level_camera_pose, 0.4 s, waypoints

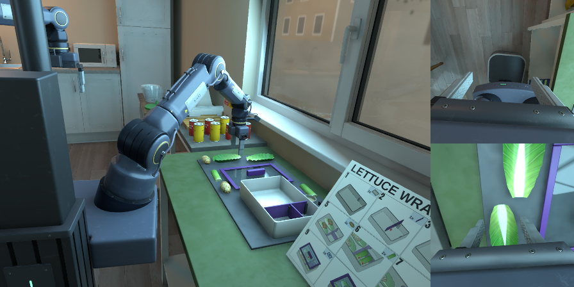R 121 469 1182, 0 100 0, 38 0 -93, 66. L -518 187 967, 0 100 0, 98 0 18, 110. Base. Camera 530, 2 35 94, 100 -5 0
R530617546500600500538500407066 L370547492500600500598500518110 B500500500

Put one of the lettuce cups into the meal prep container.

R530627546500600500538500407063
